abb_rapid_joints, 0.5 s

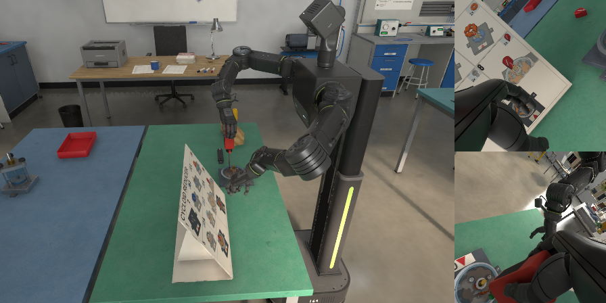R joints 95 42 -106 113 115 -48 -52, 409 -45 227, 5 2 -100, -31 95 0, 34, tips 24 11 104, 16 60 106, 3 57 105, -11 54 100, -23 54 92. L joints 83 59 -127 132 13 -58 94, 396 185 89, 0 0 -100, -98 19 0, 42, tips 12 -12 104, 20 -67 105, 5 -67 105, -8 -34 55, -18 -33 50. Torso joints 795. Base. Camera 520 1141 854, -7 -86 -51, -100 8 0
T_ROB_R: MoveAbsJ [95.1,42.1,-105.6,112.8,115.5,-48.0,-51.8], vmax, fine, tool0;
T_ROB_R: g_MoveTo 34.1;
T_ROB_R: Set_thumb [23.7,11.5,104.4];
T_ROB_R: Set_index [16.2,59.6,106.0];
T_ROB_R: Set_middle [2.6,56.8,104.5];
T_ROB_R: Set_ring [-10.5,54.2,100.2];
T_ROB_R: Set_little [-23.3,53.9,91.6];
T_ROB_L: MoveAbsJ [82.8,58.9,-126.6,131.7,13.1,-57.6,94.1], vmax, fine, tool0;
T_ROB_L: g_MoveTo 42.2;
T_ROB_L: Set_thumb [12.2,-12.2,104.4];
T_ROB_L: Set_index [19.8,-66.9,105.3];
T_ROB_L: Set_middle [5.4,-67.0,105.3];
T_ROB_L: Set_ring [-8.1,-34.3,55.4];
T_ROB_L: Set_little [-17.5,-33.1,49.9];
Set_torso [795.3];
Set_base [0.0,0.0,0.0];

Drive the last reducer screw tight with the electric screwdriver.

T_ROB_R: MoveAbsJ [95.0,41.8,-105.3,112.3,116.1,-49.0,-52.7], vmax, fine, tool0;
T_ROB_R: g_MoveTo 20.1;
T_ROB_R: Set_thumb [15.0,44.3,95.5];
T_ROB_R: Set_index [17.2,37.6,99.0];
T_ROB_R: Set_middle [3.2,48.4,100.7];
T_ROB_R: Set_ring [-9.7,53.3,100.7];
T_ROB_R: Set_little [-23.2,53.9,91.6];
T_ROB_L: MoveAbsJ [82.8,58.8,-126.6,131.7,13.1,-57.6,94.1], vmax, fine, tool0;
T_ROB_L: Set_thumb [12.3,-12.1,104.4];
T_ROB_L: Set_index [19.8,-67.1,105.3];
T_ROB_L: Set_middle [5.3,-66.5,105.4];
T_ROB_L: Set_ring [-8.1,-34.3,54.8];
T_ROB_L: Set_little [-17.3,-33.1,50.0];
